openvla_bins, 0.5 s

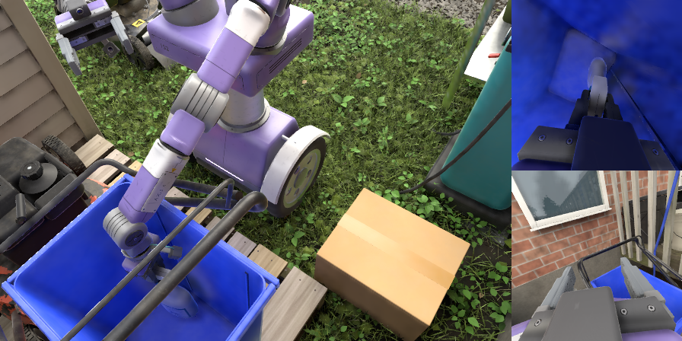R -260 -195 663, 45 70 -55, -88 44 -17, 82. L -254 256 996, 8 61 79, 34 -76 56, 28. Camera 1362, -7 -59 -80

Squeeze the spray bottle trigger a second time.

128 128 128 128 128 128 222 128 130 132 128 128 128 1
